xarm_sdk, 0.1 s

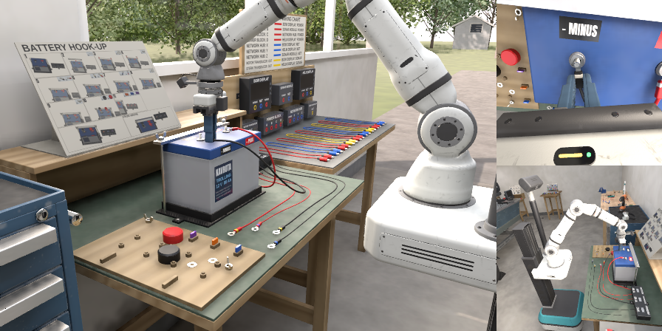R 630 97 218, 1 0 -100, 18 -98 0, 11. Base. Camera -48 1008 487, 50 -82 -30, -85 -52 1
arm.set_servo_cartesian([630.2, 97.3, 218.1, -179.9, -0.5, 10.5])
arm.set_gripper_position(84)
base.move(0.0, 0.0, 0.0)

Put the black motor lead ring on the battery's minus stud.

arm.set_servo_cartesian([630.4, 97.3, 217.8, -179.9, -0.5, 10.5])
arm.set_gripper_position(308)
base.move(0.1, 0.0, 0.0)
